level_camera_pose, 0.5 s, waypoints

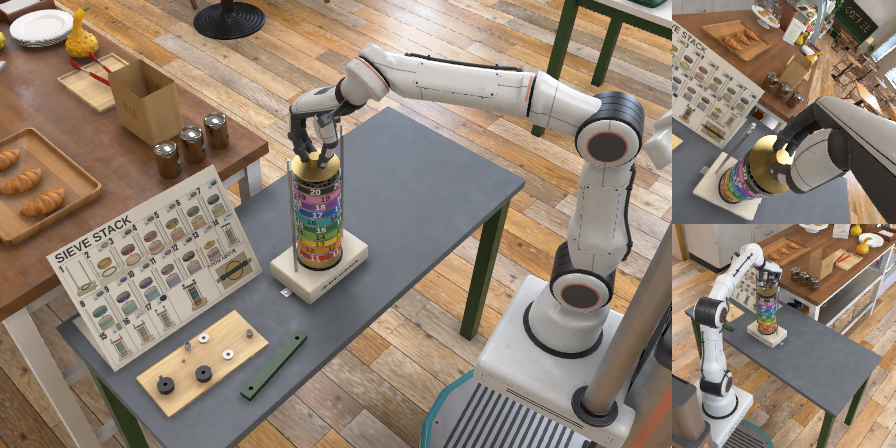R -47 937 1113, -1 100 -1, -72 0 69, 19, tips 22 47 176, 34 86 178, 8 88 178, -15 61 79, -31 59 72. Base. Camera 1303, 0 72 70, 100 0 0
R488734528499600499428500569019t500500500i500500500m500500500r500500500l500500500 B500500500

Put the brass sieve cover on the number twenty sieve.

R489738528498600499428499569005t501512497i498495498m501493498l501500500
